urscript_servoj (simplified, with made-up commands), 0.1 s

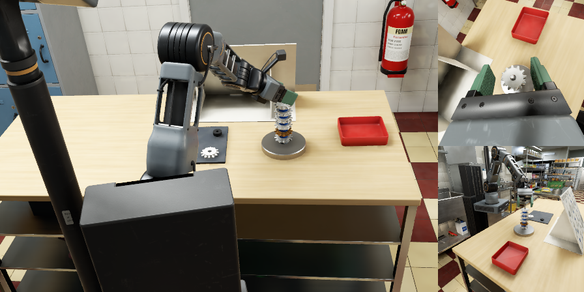R joints 27 26 107 -88 34 -64, 504 -345 1033, 28 -77 -57, -94 -34 0, 68. Torso joints 509. Base. Camera -736 -67 1747, 82 -5 -57, -11 -99 -8
servoj([0.4719, 0.4455, 1.8657, -1.5409, 0.5942, -1.1196])
rq_move(71)
set_torso([0.509])
set_base([0.000, 0.000, 0.0000])

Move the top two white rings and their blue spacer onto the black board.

servoj([0.4719, 0.5025, 1.8820, -1.6515, 0.5961, -0.9863])
set_base([0.000, 0.000, -0.0003])
